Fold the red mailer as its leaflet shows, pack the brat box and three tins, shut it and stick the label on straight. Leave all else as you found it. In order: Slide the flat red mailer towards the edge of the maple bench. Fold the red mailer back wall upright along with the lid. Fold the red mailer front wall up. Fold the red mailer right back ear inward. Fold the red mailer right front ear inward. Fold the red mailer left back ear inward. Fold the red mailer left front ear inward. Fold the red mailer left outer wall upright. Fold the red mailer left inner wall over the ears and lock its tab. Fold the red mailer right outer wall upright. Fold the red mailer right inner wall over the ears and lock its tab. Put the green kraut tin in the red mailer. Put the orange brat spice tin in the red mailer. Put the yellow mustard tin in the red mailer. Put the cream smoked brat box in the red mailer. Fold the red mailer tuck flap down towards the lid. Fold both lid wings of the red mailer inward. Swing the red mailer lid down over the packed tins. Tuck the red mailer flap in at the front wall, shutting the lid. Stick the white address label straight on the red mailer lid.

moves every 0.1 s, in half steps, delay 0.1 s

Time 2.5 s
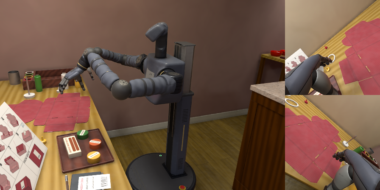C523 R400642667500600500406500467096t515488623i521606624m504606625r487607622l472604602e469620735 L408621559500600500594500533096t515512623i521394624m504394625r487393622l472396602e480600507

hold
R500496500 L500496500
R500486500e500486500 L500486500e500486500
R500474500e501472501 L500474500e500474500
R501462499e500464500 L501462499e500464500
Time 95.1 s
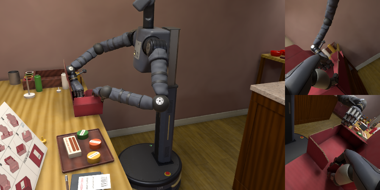C523 R396673651512599505555498416001t515535625i521552626m504551624r488547621l473549609e416597725 L438655605477588543536548420030t522457619i521413625m504412625r488412622l472410609e528631540

hold
Lm500503501
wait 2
Lm500503500
hold
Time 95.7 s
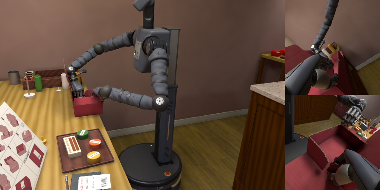C523 R396673651512599505555498416001t515535625i521552626m504551624r488547621l473549609e416597725 L438655605477588543536548420029t522457619i521413625m504414625r488412622l472410609e528631540

Lm500503499
hold
Lm500502499
hold
Lm501500500
hold
hold
Lt493569497
hold
Lm500499500
hold
Lt492569497m499499501
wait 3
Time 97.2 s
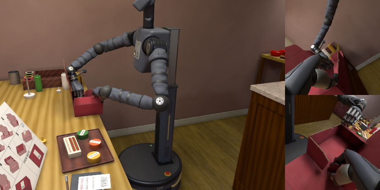C523 R396673651512599505555498416001t515535625i521552626m504551624r488547621l473549609e416597725 L438655605477588543536548420029t522457619i521413625m504413626r488412622l472410609e528631540

Lm500499500
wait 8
L498544491486502493500t492566498i500502500m501502500r500503500
L498530489477502489500t492571496i500498500m501497500r500498500l500498499
L497516487472504487500t493570496
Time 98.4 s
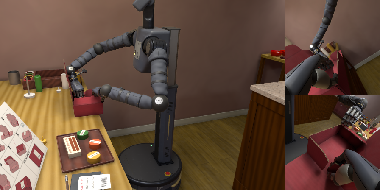C523 R396673651512599505555498416001t515535624i521552626m504552624r488547621l473549609e416597725 L438655606480590539536544418031t521459620i521414625m504413625r488413622l472410609e527630539

L495510486468504485500
L494514487467504484500t494557492m500498500
L492516488467504484500t493536495i499501500m499500500
L490498498472504487500t497487502i499504500m499502500
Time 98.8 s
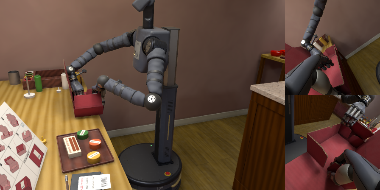C523 R397673650512599505555497416000t516537624i521553626m504551624r488547621l473549609e416597725 L438654604491598518537520409092t518518620i521411625m505409625r488410622l473412609e517627536

R498522504501500499500 L493488501477504489500t498473505m500503500r500506500l499502500
L494494502486502493500t498476503i500504500l499502500
Lt499487501l499500499
Lt498501500i500495500m500498500r500495500l499494498
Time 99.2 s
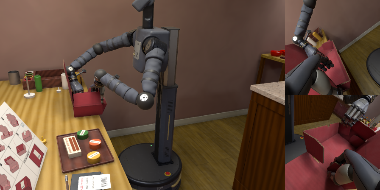C523 R396673650512599505555498416000t516537624i521553626m504551624r488547621l473549609e415597725 L438652603498600505536505407065t517494625i521416625m504412625r488415622l473417611e508626536

Lt498504499l500493498
Lt497504499l500493498
Lt497502499l499494498
L494504500
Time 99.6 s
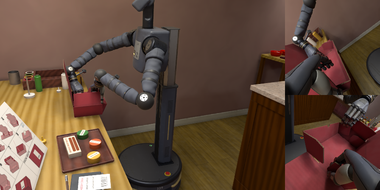C523 R396673650512599505554498416000t516537624i521553626m504551624r488547621l473549609e416597725 L438652603498600505536505407072t515498624i521410625m504410625r487410622l473411609e508626536

L492506499t498499500
Lt499498500
hold
Lt499497500
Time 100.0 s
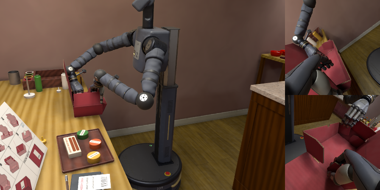C523 R396673650512599505554498416000t516537624i521553626m504551624r488547621l473549609e416597725 L437652603498600505536505407073t515499624i521410625m504410625r487410622l473410609e507626536

Lt499497500
L496502501503502500500t499502501i500495500m500496500r500495500l500494498
L496498501512502505500
L494494500523502511500t499503500i500496500m500496500r500496500l500494498
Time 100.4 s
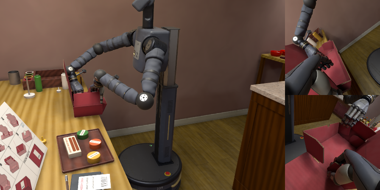C523 R396673650512599505554498416000t516537624i521553626m504551624r488547621l473549609e416597725 L437652604497600507535507407077t514500624i521407626m504408625r487407622l473408608e507626536

L495490494529502515500t500503500i500497500m500496500r500497500l499496498
L495490491533502516500t500503500
L497490487534500515500l500498499
L498492486534500515500l501500500
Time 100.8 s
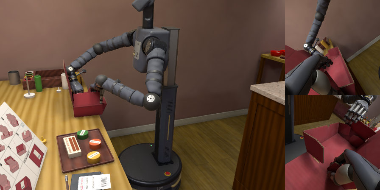C523 R396673650512599505554498416000t516537624i521553626m504551624r488547621l473549609e416597725 L437649603486595528532531411087t515505624i521403625m504403625r487403622l472403606e516626535

L498492486534498515500t499499500
L498492486534496515500t499498500
L499494487533494513500l499499500
L501496486533494513500t499497500
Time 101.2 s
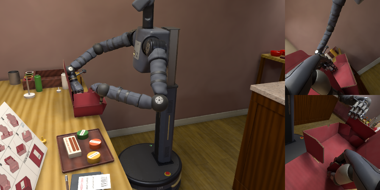C523 R396673650512599505554498416000t516537624i521553626m504551624r488547621l473549609e416597725 L437646601475582551529556423087t515505624i521403625m504403625r487403622l473403606e526629537

L501496486533494513500
L501496486535494512500t500497501
L501498486535494512500
L500500484533492511500
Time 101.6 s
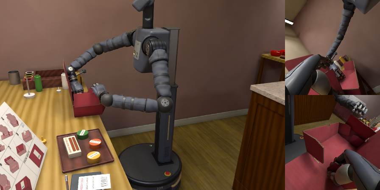C523 R396673650512599505554498416000t516537624i521553626m504551624r488547621l473549609e416597725 L437644598465564568526577441085t514504624i521403625m504403625r487403622l472402606e534634545

L500500484535490509500
L500502484535490509500t501499500
L500508484534490508500
L498516483531486502500
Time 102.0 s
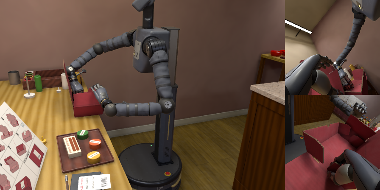C523 R396673650512599505554498416000t516537624i521553626m504551624r488547621l473549609e416597725 L438643595455541579522591465084t515502625i521403625m504403625r487403622l472402606e538640555

L497532484523482490500
L495544488514480482500t500506500i500495500m500495500r500495500l500497498
L494552502507484481500t500512499
L496554514505488482500t499521497m500496500r500496500l500497498
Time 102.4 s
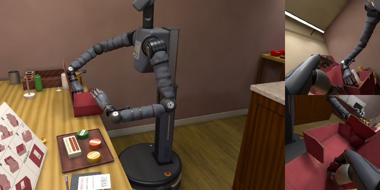C523 R396673650512599505554498416000t516537624i521553626m504551624r488547621l473549609e416597725 L438647591446532578531593483072t517487627i521399626m504400625r487400622l472402605e542643564

L509550519508492479500t497535493i500498499m500497500r500497500l500495498
L520546520514492477500t496547491i500499500m500498500r500498500
L527546522517492477500t498557489m500499500e539496527
R500522506 L525544523521492484500t498555488e533498535
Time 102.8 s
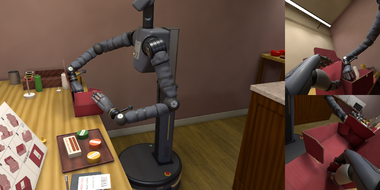C523 R396673650512599505554498416000t516537624i521553626m504551624r488547621l473549609e416597725 L441655594445532577545589495088t515499626i521397625m504397625r487396622l472398603e548643569

L507514520527488497500t500505498
L497506521528484505500t500487506
L492504521526484509500t500484507
L492504518522486507500t500490504
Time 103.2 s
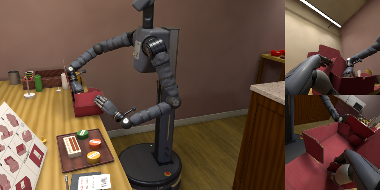C523 R396673650512599505555498416000t516537624i521553626m504551624r488547621l473549609e416597725 L443658598438517576545588517096t515516621i521397625m504397625r487396622l472397603e552644580

hold
L497500503503498500500
Li501501500
hold
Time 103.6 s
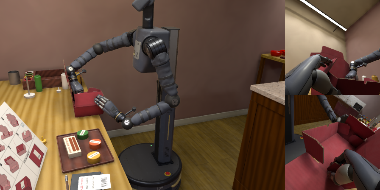C523 R396673650512599505554498416000t516537624i521553626m504551624r488547621l473549609e416596725 L443657600434509574542587526096t515510624i521397625m504397625r487396622l472397603e551646588

hold
hold
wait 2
L490492504493502507500t500499500i500503501r500505500l500502501
L483484507482504513500t500492502i499506502m500502500r500507500l500505503
